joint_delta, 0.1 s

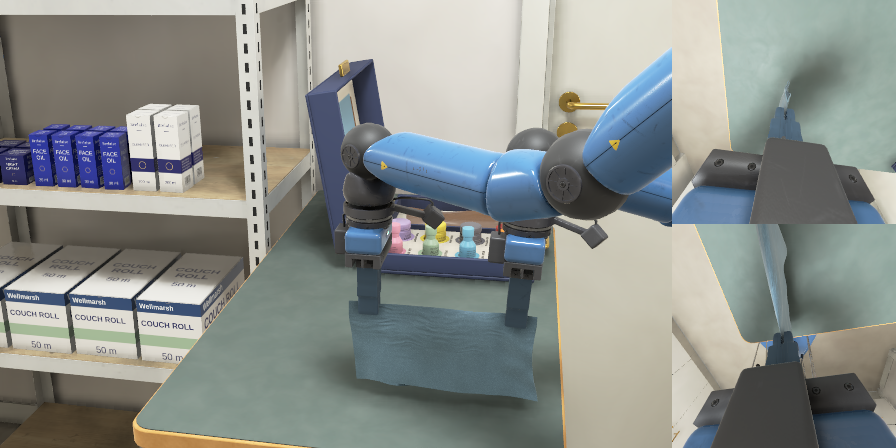R joints -25 -9 118 1 -105 25, 360 -80 147, 6 5 -100, 1 -100 -5, 3. L joints -32 37 54 0 -91 32, 565 -83 148, 1 0 -100, 0 -100 0, 3. Torso joints 841. Base. Camera 346 1006 661, 22 -92 -33, -97 -23 -2

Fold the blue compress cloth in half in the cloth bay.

R484499535505486523502 L508478575496453492503 B500500500
